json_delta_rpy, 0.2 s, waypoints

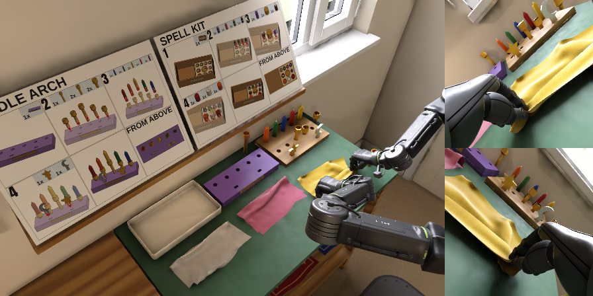R 491 -81 22, 18 0 -98, 98 0 18, 0, tips 11 37 104, 19 41 105, 2 43 106, -10 39 102, -24 39 92. L 491 99 22, 18 0 -98, -98 1 -18, 0, tips 13 -35 105, 19 -43 106, 3 -39 106, -11 -38 102, -23 -40 92. Base. Camera 120 905 1091, 53 -45 -72, -65 -76 0

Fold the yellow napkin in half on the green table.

{"right": {"position": {"x": -1.2, "y": -0.7, "z": -1.6}, "rotation": {"roll": -0.1, "pitch": 0.0, "yaw": 0.0}, "thumb": {"thumb_x": 3.0, "thumb_y": 10.0, "thumb_z": -5.0}, "index": {"index_x": -1.0, "index_y": -3.0, "index_z": -3.0}, "middle": {"middle_x": 1.0, "middle_y": 0.0, "middle_z": -3.0}, "ring": {"ring_x": -1.0, "ring_y": 8.0, "ring_z": 1.0}, "little": {"little_x": -1.0, "little_y": 8.0, "little_z": 0.0}}, "left": {"position": {"x": -0.6, "y": 0.1, "z": 0.3}, "rotation": {"roll": 0.3, "pitch": 0.4, "yaw": 0.0}, "thumb": {"thumb_x": 2.0, "thumb_y": -13.0, "thumb_z": -6.0}, "index": {"index_x": -1.0, "index_y": 6.0, "index_z": -3.0}, "middle": {"middle_x": 0.0, "middle_y": -2.0, "middle_z": -2.0}, "ring": {"ring_x": 0.0, "ring_y": -7.0, "ring_z": 1.0}, "little": {"little_x": -1.0, "little_y": -7.0, "little_z": 1.0}}, "base": {"forward": 0.0, "left": -0.1, "turn_left": 0.0}}
